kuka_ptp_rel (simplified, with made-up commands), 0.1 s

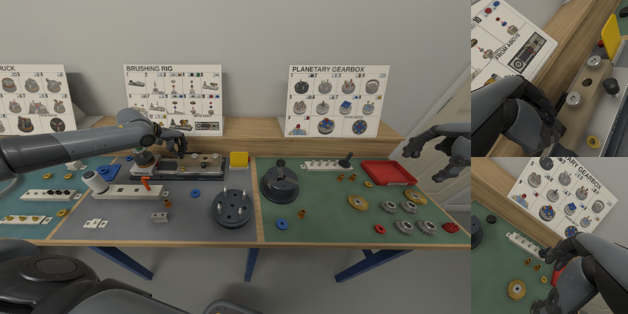R joints 82 117 -67 130 99 -58 28, 500 -340 1144, 0 0 -100, 99 17 0, 62, tips 17 7 124, 27 86 125, 6 86 125, -13 40 67. L joints 24 100 -35 116 84 -37 18, 563 383 970, 4 -2 -100, -96 28 -4, 12, tips 17 -33 123, 25 -63 124, 6 -61 123, -14 -43 56. Torso joints 640. Base. Head 15 42. Camera 131 22 1401, 72 19 -67, 26 -97 0

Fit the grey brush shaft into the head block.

R: GRIP(62.5)
L: GRIP(0.0)
